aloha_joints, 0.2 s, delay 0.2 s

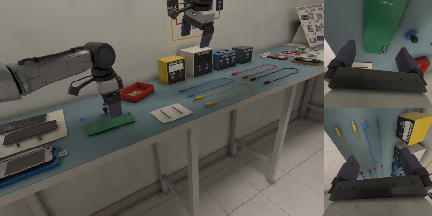R joints 55 52 -89 136 36 -82 -23, 362 -180 1089, 34 6 -94, 88 32 34, 94. L joints 2 34 -50 118 21 -89 156, 278 157 919, 5 -3 -100, 98 19 5, 92. Torso joints 574. Base. Camera -333 115 1193, 87 -18 -45, -25 -96 -9
[0.039, 0.591, -0.873, 2.061, 0.368, -1.555, 2.729, 0.98, 0.962, 0.909, -1.561, 2.377, 0.630, -1.431, -0.393, 1.00, 0.574, 0.000, 0.000, 0.000]

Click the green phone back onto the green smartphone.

[-0.204, 0.596, -0.680, 2.353, 0.158, -1.549, 2.643, 0.98, 0.961, 0.909, -1.562, 2.375, 0.629, -1.430, -0.394, 1.00, 0.574, 0.000, 0.000, 0.000]
